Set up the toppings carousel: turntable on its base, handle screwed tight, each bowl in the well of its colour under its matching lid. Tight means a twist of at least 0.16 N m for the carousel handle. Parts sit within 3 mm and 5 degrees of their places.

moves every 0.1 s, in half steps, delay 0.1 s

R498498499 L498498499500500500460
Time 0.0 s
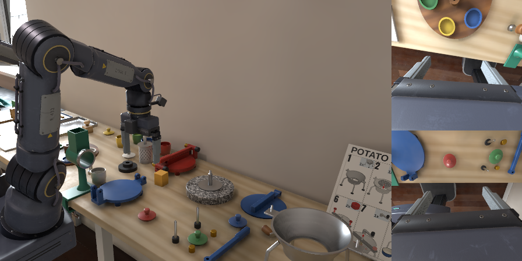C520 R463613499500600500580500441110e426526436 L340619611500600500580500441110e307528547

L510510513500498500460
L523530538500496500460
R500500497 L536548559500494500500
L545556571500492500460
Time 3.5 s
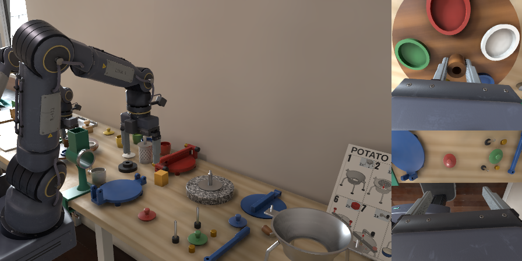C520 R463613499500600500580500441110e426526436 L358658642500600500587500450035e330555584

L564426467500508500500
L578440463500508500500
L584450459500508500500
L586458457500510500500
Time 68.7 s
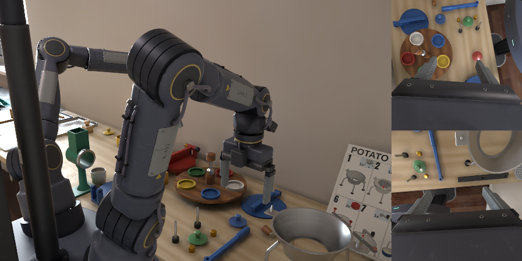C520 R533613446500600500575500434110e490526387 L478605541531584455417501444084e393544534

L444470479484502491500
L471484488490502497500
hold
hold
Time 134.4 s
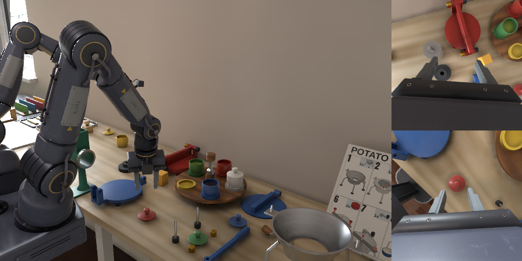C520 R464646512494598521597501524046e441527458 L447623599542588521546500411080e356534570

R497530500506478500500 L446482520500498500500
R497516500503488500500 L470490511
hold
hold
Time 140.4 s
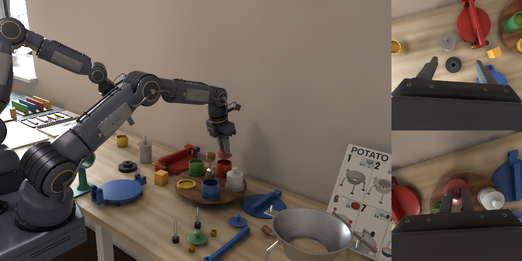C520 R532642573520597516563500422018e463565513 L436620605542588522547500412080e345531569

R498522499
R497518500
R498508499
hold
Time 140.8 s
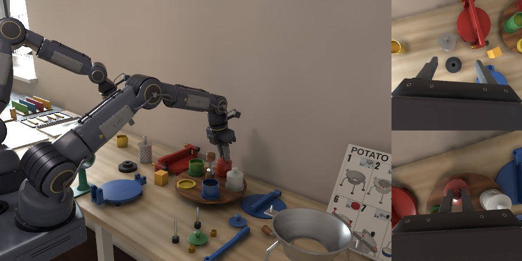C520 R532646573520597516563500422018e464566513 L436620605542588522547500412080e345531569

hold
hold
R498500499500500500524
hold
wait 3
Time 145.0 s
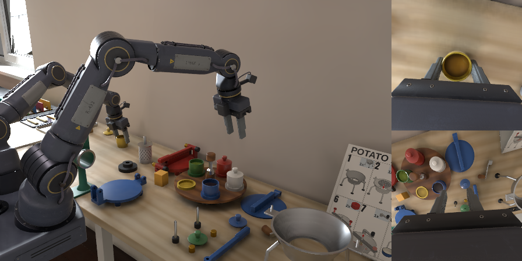C520 R534600514520597516563500422042e452533471 L415667668515597520580500440059e362573602

L501430496500504500493
L504404493501506498504
L509396484501506498500
L519396469500508500500
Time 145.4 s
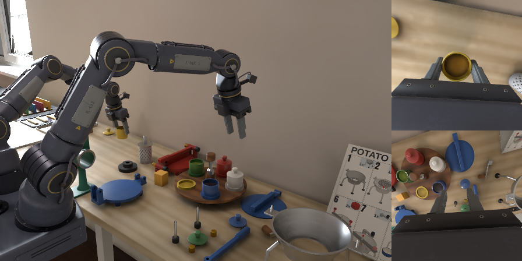C520 R534600514520597516563500422042e452533471 L416649667516597520578500438059e360563599

L527406455500510500500e495456472
L539428438500510500500e500460472
L548448428500508500500
L554464417500508500500
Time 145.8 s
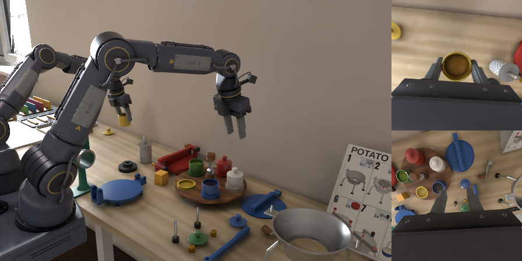C520 R534600514520597516563500422042e452533471 L425633654518597519574500432059e359553591

L556476411500510500500
L559486408500510500500
L559490408500510500500
L559494408500510500500
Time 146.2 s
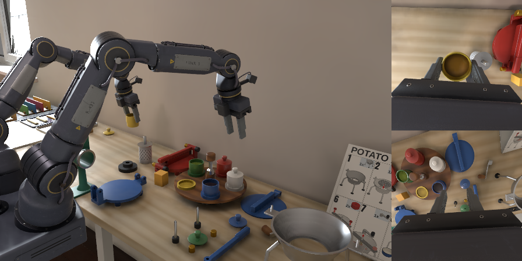C520 R535600514520597516563500422042e452533471 L438630635519597518569500427059e364548584

L556494411498510499500
L559496408498512499500
L557496410500512500500
L557498410500510500500
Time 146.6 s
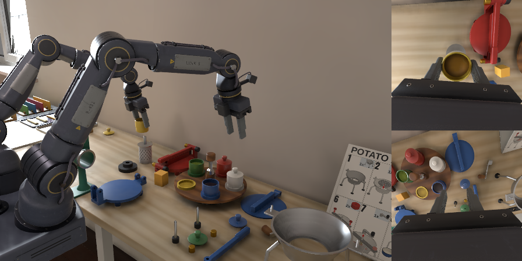C520 R535600514520597516563500422042e452533471 L451629616520597516562500422059e371546577

L556498411500510500500
L557498410498510499500
L559498408498510499500
L557498410500510500500
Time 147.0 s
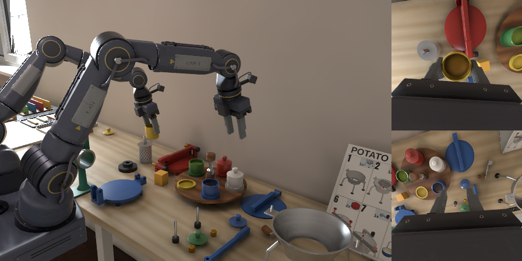C520 R535600514520597516563500422042e452533471 L464629597521597514557500418059e379546570

L557498410500510500500
L556500411501510498500
L557500410500510497500
L557502410498510499500
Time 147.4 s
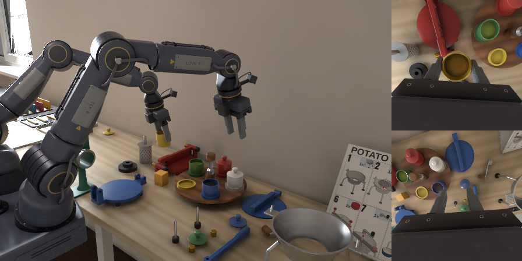C520 R535600514520597516563500422042e452533471 L477630577523597513550500414059e389550561

L555504413500510500500
L555510413500510500500
L554518414500508500500
L550538422501508498500
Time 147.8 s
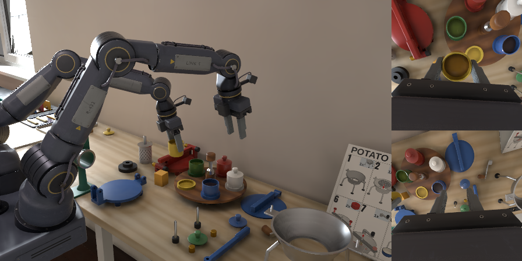C520 R535600514520597517563500422042e452533472 L490633558523597511544500410059e400557551

L540554437500508497500
L522556461498506499500
L509546484500504500500e518534500
L501526496
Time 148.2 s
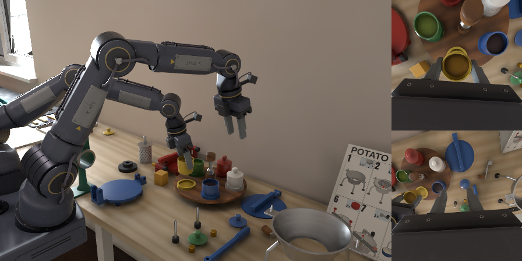C520 R535600514520597517563500422042e452533472 L496643549523597510540500409059e406565546

hold
hold
L496496499
L496502499
L497520500
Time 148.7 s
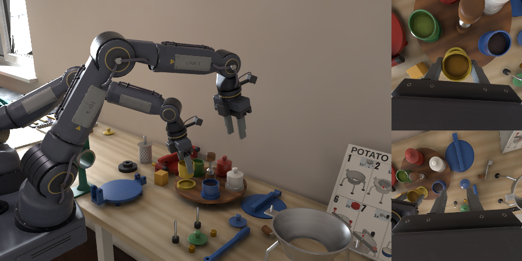C520 R535600514520597517563500422042e452533471 L496646548523597510540500408059e407567547

L497540500
L497540500
L497528500
L497520500
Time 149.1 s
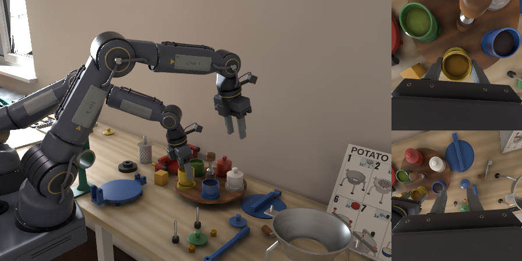C520 R535600514520597517563500422042e452533472 L496653548523597510540500408059e408570547

L497518500
L497510500
hold
hold
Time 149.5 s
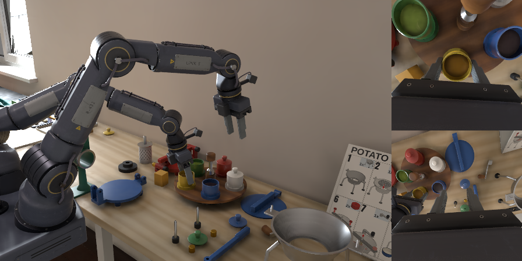C520 R535600514520597517563500422042e452533472 L496656548523597510540500408059e409572547

L496502502500500500521
hold
hold
L497502500
hold
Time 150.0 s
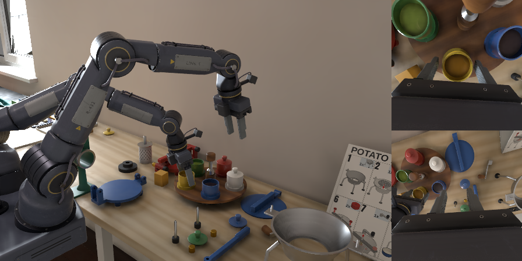C520 R535600514520597516563500422042e452533472 L496657548523597510540500408080e409572547

hold
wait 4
L494498500
hold
hold
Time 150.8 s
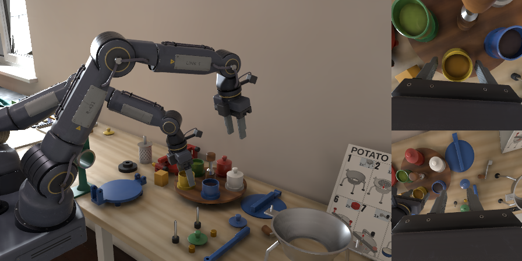C520 R535600514520597517563500422042e452533472 L496657548523597510540500408080e409571547

hold
R481520482496500502504 L497468500
R466544463496500505500 L495438503
R455558451495500506500 L475428518
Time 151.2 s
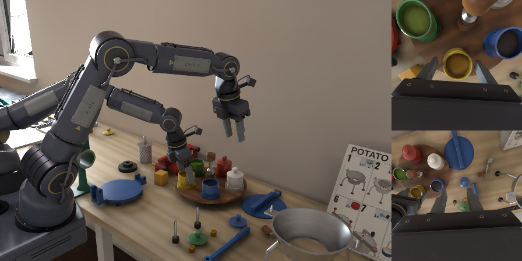C520 R531605510518597515563500422046e450532469 L496650549523597510540500408080e407568547

R448566446494500508500 L454436537500498500500
R446570447492500509500 L436450558
R447570442492500509500e491496489 L425468568500496500500
R447570442492500509500 L418480570500496500500
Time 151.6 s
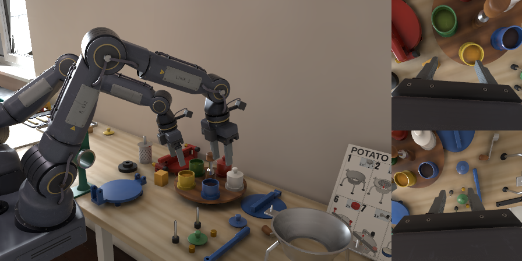C520 R522619500513599510563500422046e448530465 L485640558524597510541500409080e400558553

R447570445492500509500 L417482571
R448570443492500509500 L417482571500498500500
R450572445492500509500 L420484571500496500500
R455578451492500509500 L418484572500496500500
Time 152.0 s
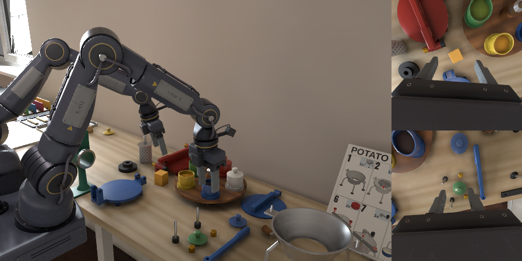C520 R511635488506600505563500422046e447530463 L468637573524596511543500410080e385547562

R464578465494500508500 L420484571499496502500
R475570477495500506500 L415484573
R488552490496502505500 L417484571502496501500
R495528496 L417484571
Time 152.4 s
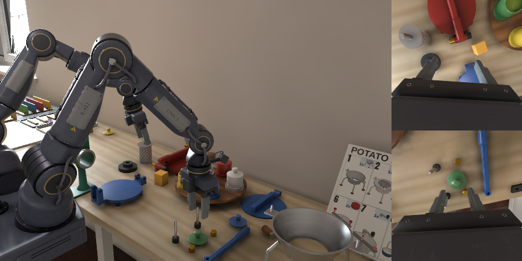C520 R505651481501600500562500422046e453533466 L451634589523597511545499411080e371540569

L423484566500498500500
L434486557
L454490540500498500500
L474494522
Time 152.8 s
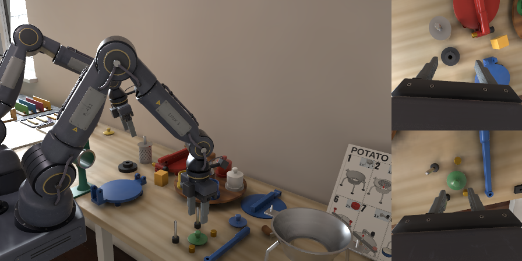C520 R505653481500600500562500422046e455535468 L435631603523597512547500412080e356537574

hold
hold
hold
hold
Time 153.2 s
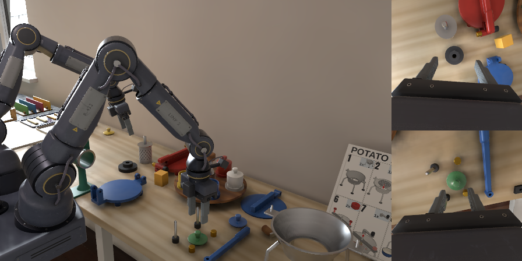C520 R505653481500600500562500422046e455535468 L434630604523597512547500412080e355536574

hold
hold
L498500499
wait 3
R499524502
R499548502
R499558502
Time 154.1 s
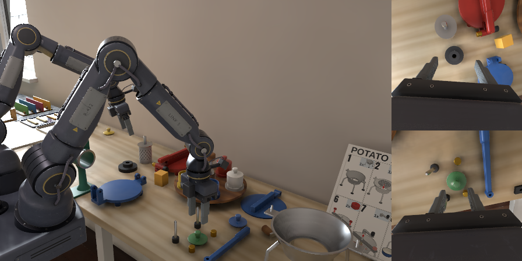C520 R505655481500600500562500422046e456536468 L434630604523597512547500412080e356536574

R499550502500498500466
R497542500
R498528499
R498514499
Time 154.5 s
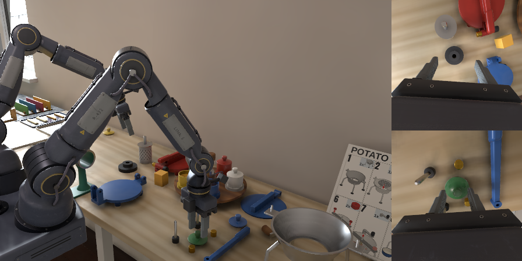C520 R505666481500600500563500422039e464542472 L434631604523597512547500412080e355536574

hold
hold
R497466500
R499430502500500500492
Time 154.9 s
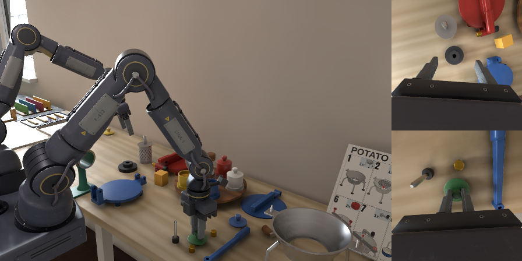C520 R505668481500600500563500422018e463541472 L434631604523597512547500412080e355537574

R498404506501498498500
R495394512
R490396528500498500500
R481406544499496502500
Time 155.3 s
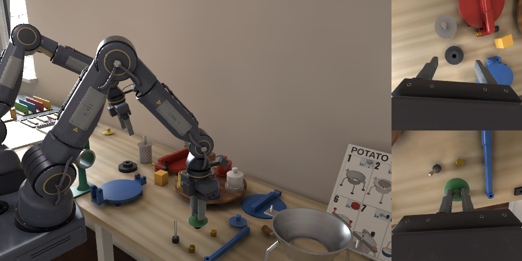C520 R505647483500600500563500423018e450532465 L434630604523597512547500412080e355536574

R469428568499496502500
R462456586500496500500
R460480597500496500500
R464492603500496500500
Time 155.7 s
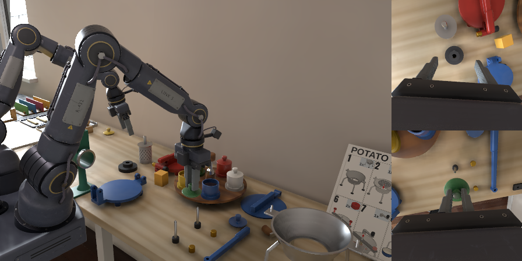C520 R499634497500600500565500424018e445529465 L434631604523597512547500412080e356537574

R471500606500496500500
R479502605
R488502608500496500500e508518575
R495502608e510524579
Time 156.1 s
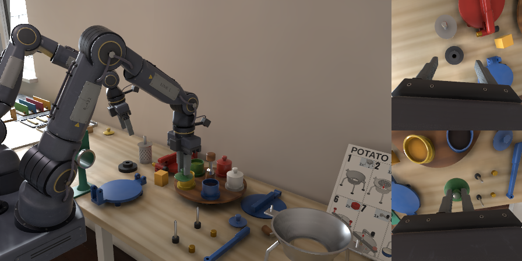C520 R493634522500600499567499426018e446532480 L434631604523597512547500412080e356536574

R504502610503496500500e513530578
R511502606503496500500e516538574
R522500605501496498500
R529500605501496498500
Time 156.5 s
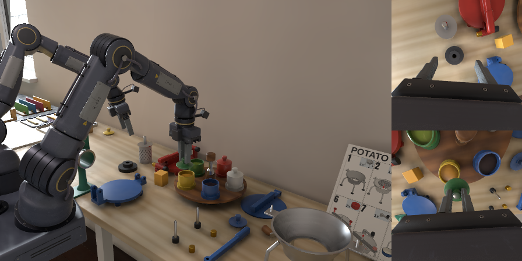C520 R495635546500600500570500428018e449539497 L434631604523597512547500412080e355536574

R536502603500496500500
R537502593500496500500
R531502578
R519498561
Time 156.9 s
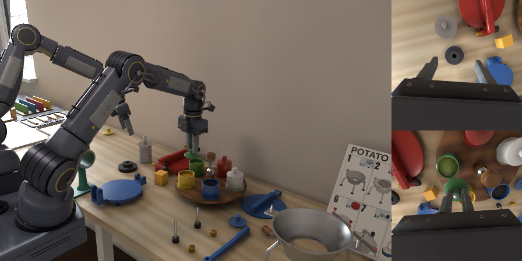C520 R502635567500600499572499430018e454554512 L434631604523597512547500412080e355536574

R508498531
hold
hold
R498496499
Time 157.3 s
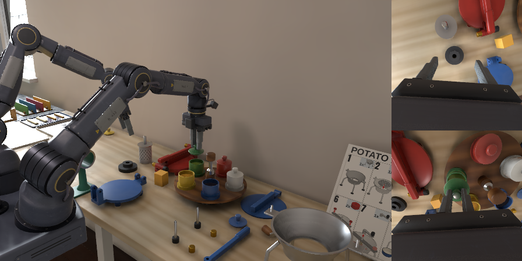C520 R504635573500600499572500430018e455558515 L434631604523597512547500412080e355536574

hold
R500502500
R500524500
R502544501
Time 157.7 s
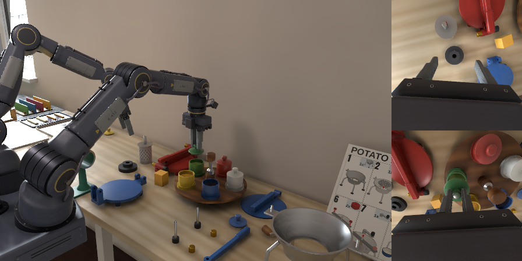C520 R504636574500600499572500430018e456559515 L434631604523597512547500412080e355536574

R502546501
R500532500
R500524497
R500518497
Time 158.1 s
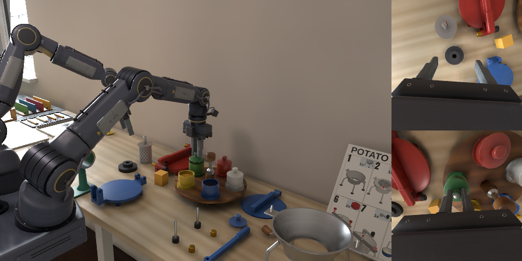C520 R505644574500600499572500430018e457562517 L434631604523597512547500412080e355536574

R497510497
hold
hold
hold
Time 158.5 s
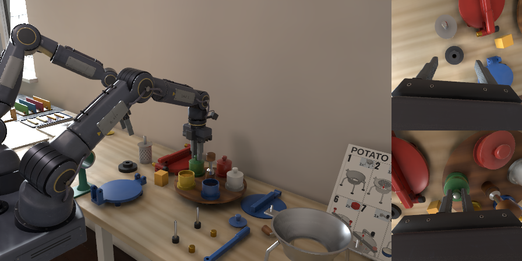C520 R505647574500600500572500430018e457562517 L434631604523597512547500412080e355536574

R498502499500500500524
hold
hold
hold
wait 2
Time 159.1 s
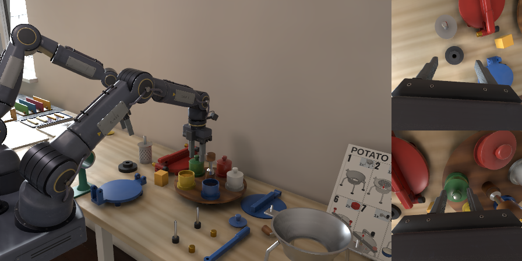C520 R505647574500600499572500430042e457563517 L434631604523597512547500412080e355536574

hold
hold
R500464497500496500500
R502428494500494500504
R505408481501492498500
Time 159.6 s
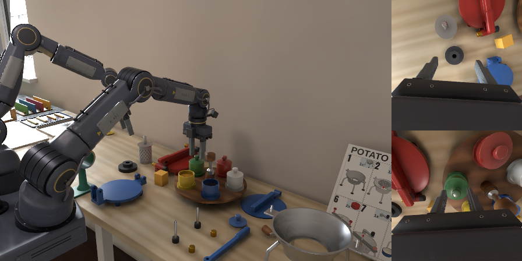C520 R505640574500600499573500432042e456560515 L434631604523597512547500412080e355536574

R514412462500488500500
R528430435500486500500
R538460414500484500500
R544484401500484500500
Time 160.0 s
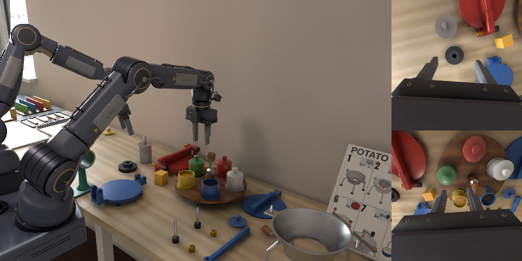C520 R510626564501600500579499438042e456553509 L434631604523597512547500412080e355536574

R544496401499484502500
R544502401499484502500
R545506400500482500500
R545508397500482500500
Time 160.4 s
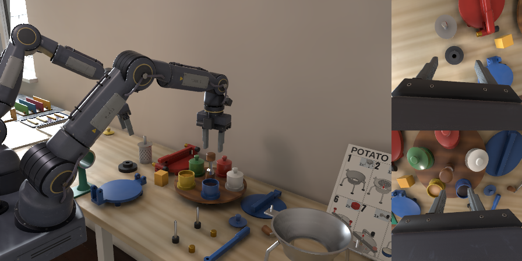C520 R520626543500600500586500449046e460547496 L434631604523597512547500412080e355536574

R542510400500482500500
R544514401500484500500
R543520403500484500500
R542534407498484499500
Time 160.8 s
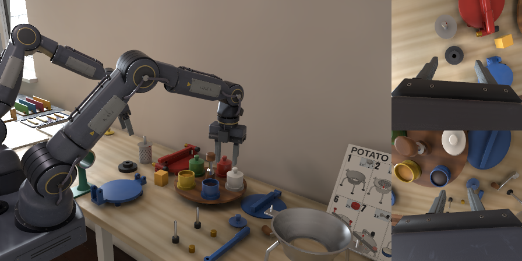C520 R530629521499600500592500460046e464546485 L434631604523597512547500412080e355536574

R535550417498484499500
R526572441500486500500
R517588462500486500500
R505580481500490500500
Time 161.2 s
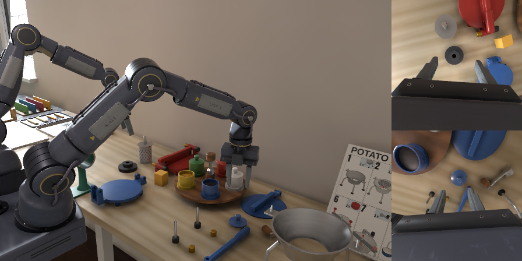C520 R537644505499600500596501473046e472552478 L434631604523597512547500412080e355536574

R499560492501492498500
R498530499
hold
hold
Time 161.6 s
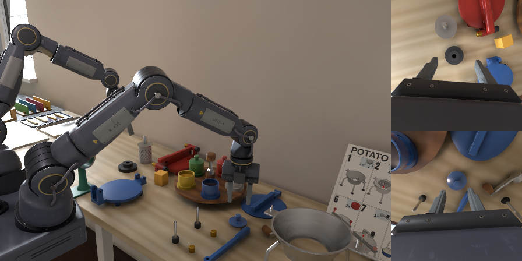C520 R538653504500600500597500476046e475555478 L434631604523597512547500412080e355536574

hold
R497498500
hold
R496498502
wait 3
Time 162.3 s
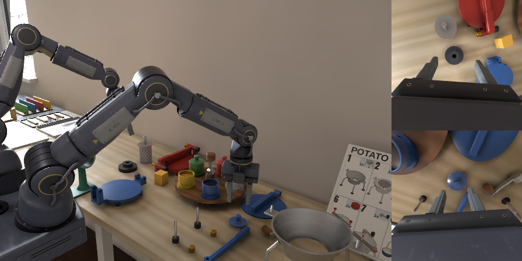C520 R537653504500600500597500476046e474555478 L434631604523597512547500412080e355536574

R498522499e508514515
R500546500e516526518
R499554502
R498552499498500499466
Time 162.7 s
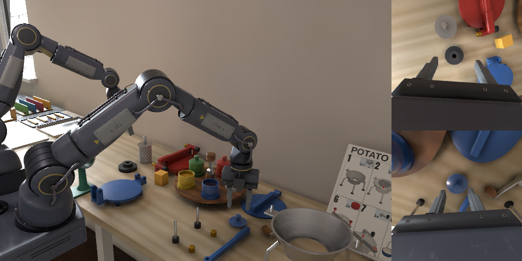C520 R538660504500600500597500476046e476557480 L434631604523597512547500412080e355536574

R498540499
R497530500500500500500
R497514500
hold
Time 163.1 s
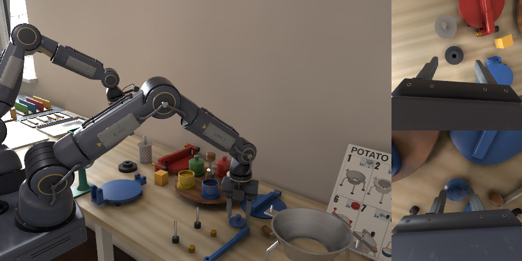C520 R538668504500600500597500476039e479562482 L434631604523597512547500412080e355536574

hold
hold
hold
R498498499500500500492
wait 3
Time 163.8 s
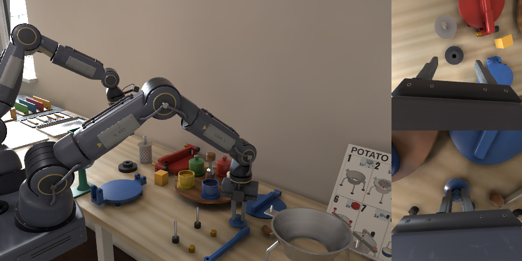C520 R538668504500600500597500476018e479563482 L434631604523597512547500412080e355536574

R497464500500506500500
R496428502500514500500
R491404508501524498500
R483400517500532500500
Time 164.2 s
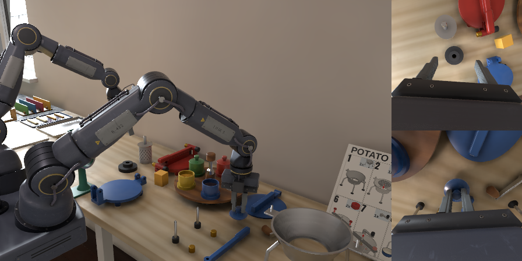C520 R538659504500600500595500469018e477559481 L434631604523597512547500412080e355536574

R472410534500534500500
R459426552500536500500
R447444563500536500500
R442452569499538502500
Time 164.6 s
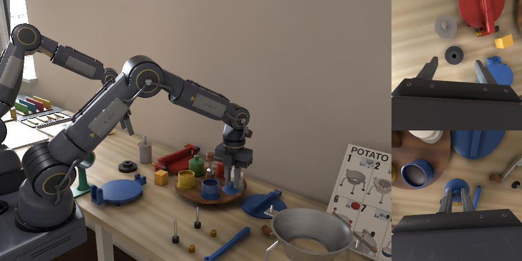C520 R531641513500600500584500445018e468548482 L434631604523597512547500412080e355536574

R441458570499536502500
R441464570500532500500
R452488554500526500500
R469512534500518500500
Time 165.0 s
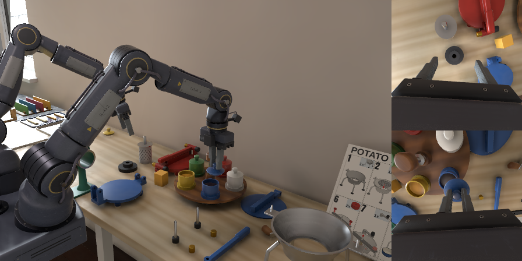C520 R518633529500600500566500425018e458542489 L434631604523597512547500412080e355536574

R486516514500510500500
R495504503
hold
R498498499
hold
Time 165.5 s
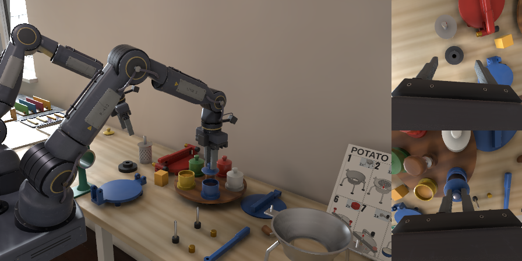C520 R516635531500600500562500422018e458542491 L434631604523597512547500412080e355536574

hold
hold
R500498497
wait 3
R499524502
